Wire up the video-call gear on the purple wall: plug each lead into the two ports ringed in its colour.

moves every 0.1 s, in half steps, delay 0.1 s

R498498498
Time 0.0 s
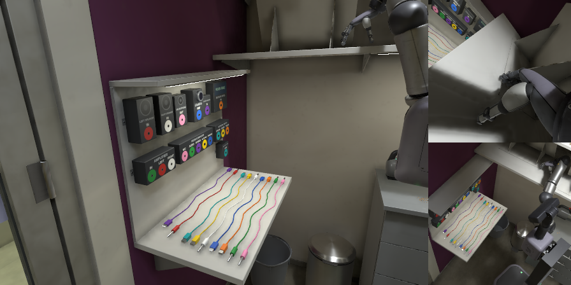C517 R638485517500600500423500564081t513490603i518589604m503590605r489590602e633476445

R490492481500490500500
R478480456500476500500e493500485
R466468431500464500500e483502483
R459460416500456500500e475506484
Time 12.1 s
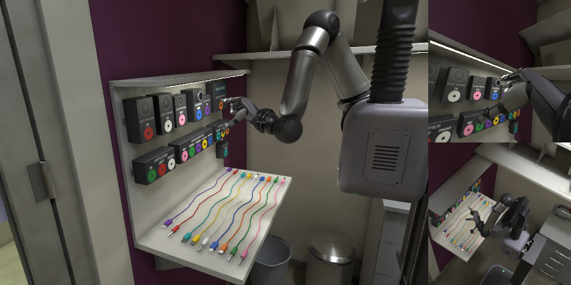C517 R505538435419538544504428569060t513489603i513588604m505537562r492534556e569481434

R515572485480500448500
R513572485480496448500
R511574483478494450500
R510574481476490452500
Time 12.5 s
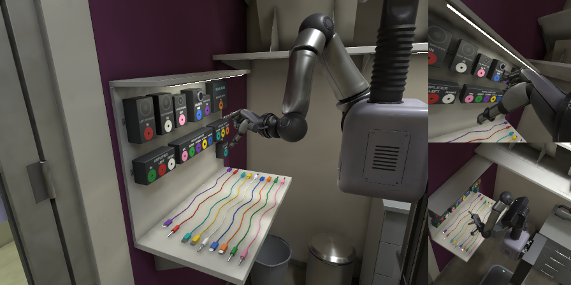C517 R508550433433563539485437576060t513489603i513588604m505537562r492534556e568483439

R506574478474486454500
R502574476472482455500
R498574476469480459500
R494574473467478463500
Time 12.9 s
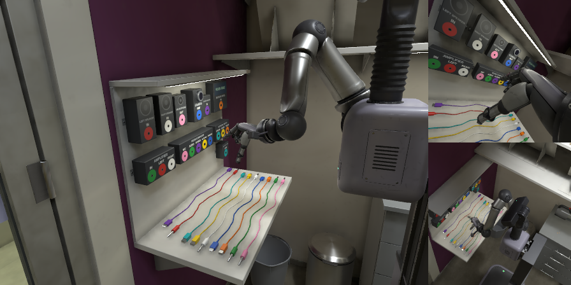C517 R509562429448582525466453582060t513489603i513588604m505537562r492534556e566485445

R490574471463476467500
R486576471460474471500
R482576470458472474500
R478578472458472480500
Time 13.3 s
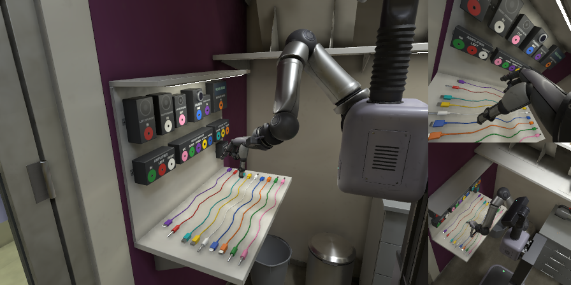C517 R508574425462593503449477583060t513489603i513588604m505537562r492534556e563490454

R476576476459472484500
R483556483469480489500
R491534489
hold
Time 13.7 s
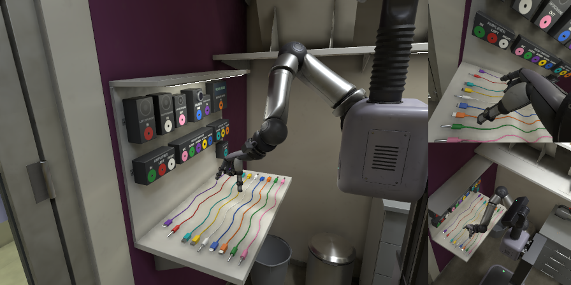C517 R505585421472594480437498578060t513489603i513588604m505537562r492534556e560498463

hold
hold
hold
hold
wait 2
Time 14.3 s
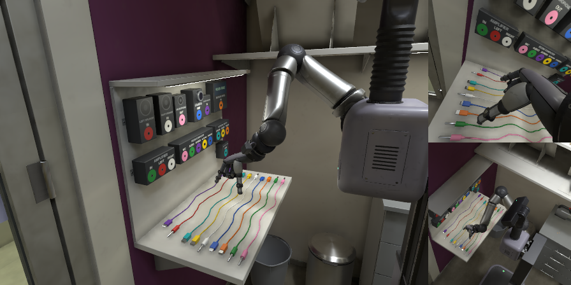C517 R505586420472593477436500577060t513489603i513588604m505537562r492534556e560500464

R502498500
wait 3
R500500498
hold
hold
R500504498
R500516498e500520504
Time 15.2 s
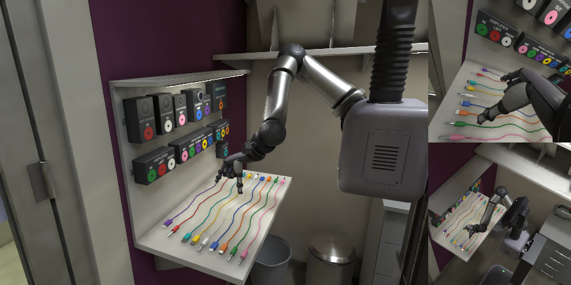C517 R505586420472593477436500577060t513489603i513588604m505537562r492534556e560499464

R500534498e500538504
R500550498e500554504
R500556500e502558502
R500550500e502552500
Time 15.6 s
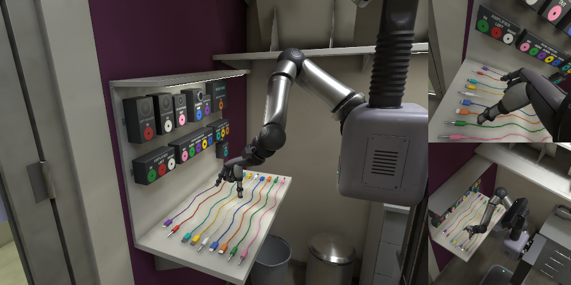C517 R505590420472593477436500577060t513489603i513588604m505537562r492534556e560504465

R500532498
hold
hold
R500502498
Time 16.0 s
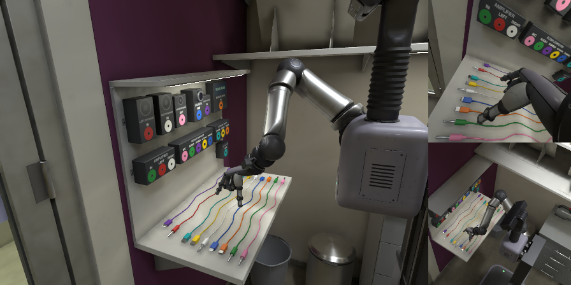C517 R505596420472593477436500577060t513489603i513588604m505537562r492534556e560510465

hold
hold
hold
R481514514494496503500t500503501i500497501
R459530531487494507500t500511501i500488501
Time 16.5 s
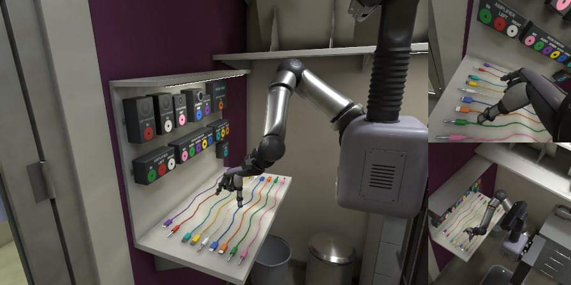C517 R505596420472593477436500577060t513489603i513587604m505537562r492534556e560510465

R436546549477490510500t500511501i500488501
R422556562469486515500t500512500i500489500
R412558573464482521500t500511500i500491500
R405560582462478525500t500512500i500490500
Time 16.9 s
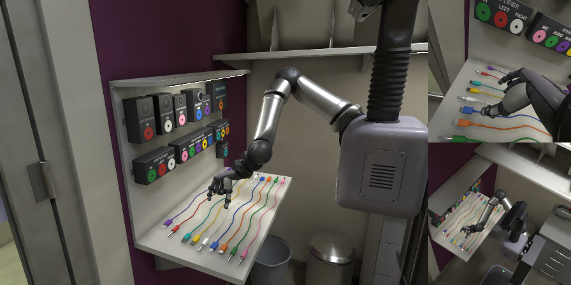C517 R495603427469588465432505573040t513502605i513574606m505537562r492534556e560517472

R402562590465474529500t500513500i500490500
R404566594471472532500t500511500i500489500
R410570591477472532500t500509500i500494500
R419570577484474529500t500507500i500494500
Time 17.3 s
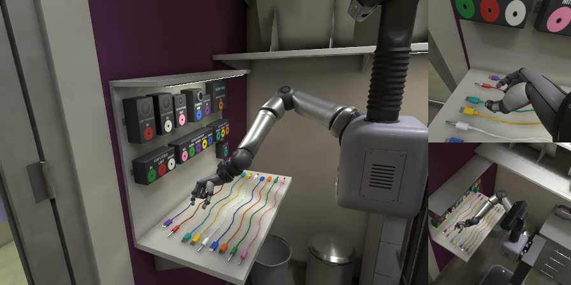C517 R480611439463575445422507562020t513516605i513561606m505536562r492534556e563533484

R432568548488478525500t501512497i502483496m500500499r500500499
R446562518490484519500t500501500i500497500m500500501r500500499
R466546499t499500500m500500501r500501500
Rt499497501m500500501r500500501
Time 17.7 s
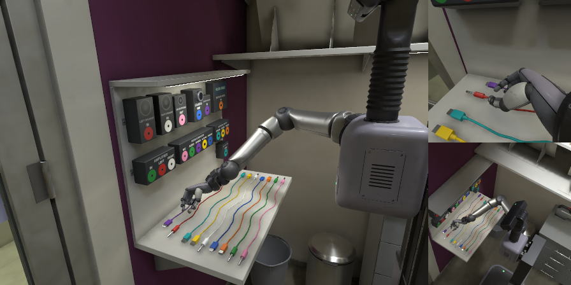C517 R469621446462566435415501552008t513524604i514552605m505536562r492534555e565553489

R492510495500498504500i499503500
hold
hold
hold
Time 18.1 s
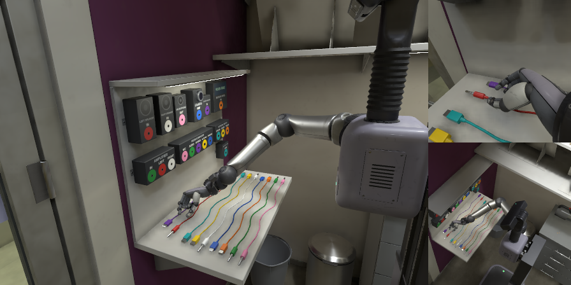C517 R468624445461564434414500551012t513522604i513556605m505536563r492534556e564559488

R486506477500498500500
R473514458500494500500
R466524447
R470530453500494500500
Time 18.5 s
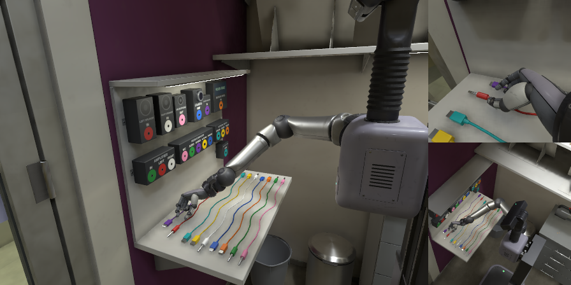C517 R465625442462564433413500550012t513522604i513556605m505536563r492534556e563560487

R479534466
R488534477
R493526485
hold
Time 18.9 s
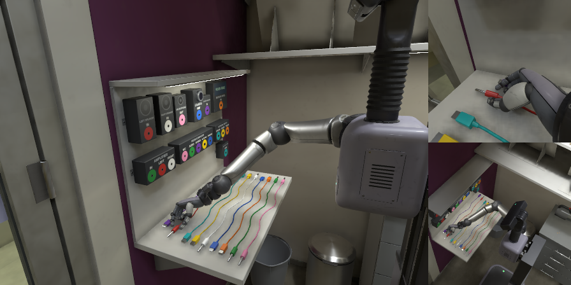C517 R462630437463564433412500548012t513522604i513556605m505536563r492534556e558565482

hold
hold
hold
Rt499505500i500495500
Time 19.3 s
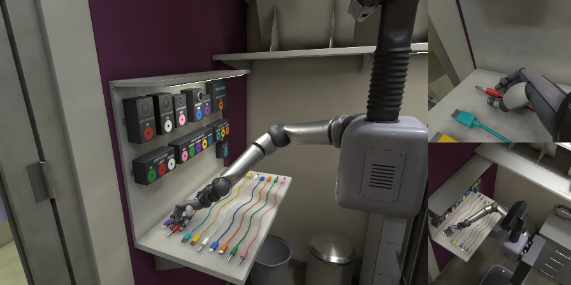C517 R462631436463564433412500548012t513522604i513556605m505536563r492534556e558567481

hold
Ri500495500
Rt500505500i501494500
Ri501495500
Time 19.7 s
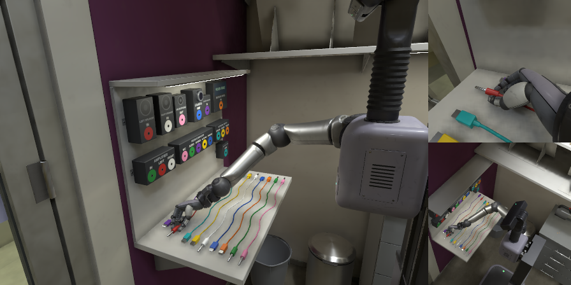C517 R462631436463564433412500548006t513526605i513552606m505536563r492534556e558567481

Rt499501500i500498500
Rt500506498i501493498m500500499r500500499
R500500498t500511497i502488496m500500497r500500497
Rt500514496i502486495
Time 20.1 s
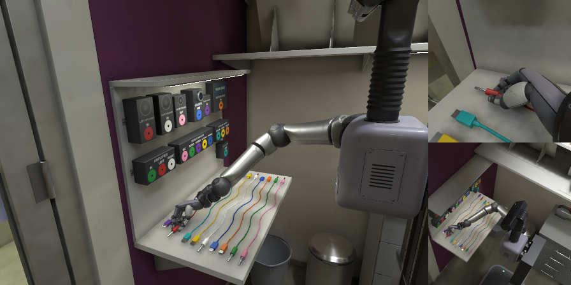C517 R462631436463564433412500548004t514527605i513550606m505536562r492534555e558567481

Rt500510497i501490497m500500497
R500494498t500511497i502489497m500500497r500500498
R500488498t500510497i502491497r500500498
R500474498t500509497m500500497r500500498
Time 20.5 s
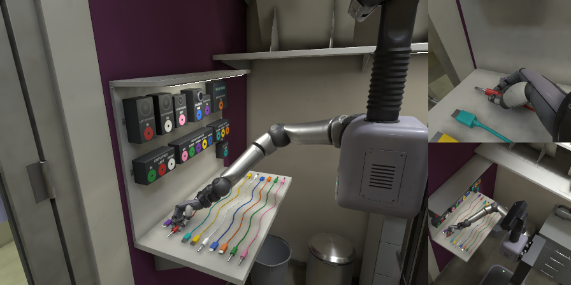C517 R462631436463564433412500548003t513528605i514549606m505537558r492534552e558567481

R500462498t500507498i500493497r500500498
R500460498i500493498m500500498r500501498
hold
R500484498
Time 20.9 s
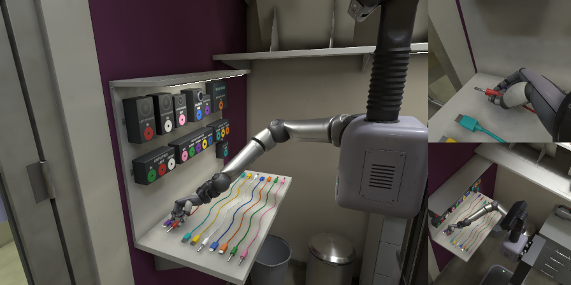C517 R462627437463564433412500548003t513527605i513550606m505537556r492534550e557563482

hold
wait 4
R502498496
R502496496
hold
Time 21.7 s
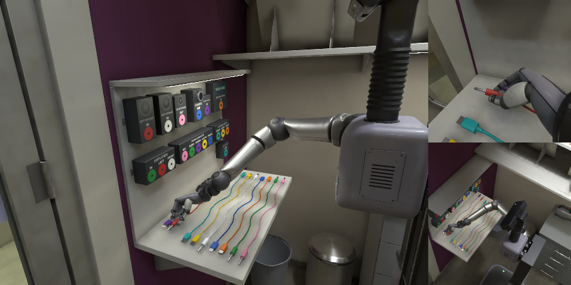C517 R462625436463564433412500548003t513527605i513550606m505537556r492535550e557561482

hold
hold
R502480498496508498500t501508498i502491497
R504464498494516496500t501509498i502490497e503466506
